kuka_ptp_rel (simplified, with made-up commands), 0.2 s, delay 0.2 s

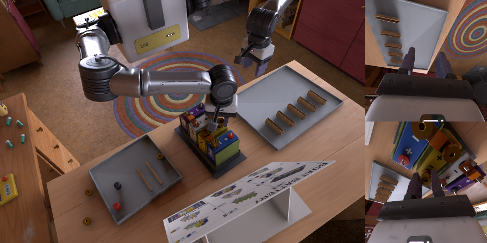R joints 104 13 -106 84 -75 79 -74, 551 1 149, 0 0 -100, -61 -79 0, 23. L joints 112 48 -103 116 -76 87 -19, 457 206 208, 0 0 -100, -100 -9 0, 47. Torso joints 479. Base. Camera 954 -295 799, -57 23 -79, 48 87 -10

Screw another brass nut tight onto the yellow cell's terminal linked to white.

R: PTP_REL {A1 1.72, A2 -0.49, A3 -2.57, A4 0.23, A5 1.94, A6 -2.12, A7 23.19}
R: GRIP(0.4)
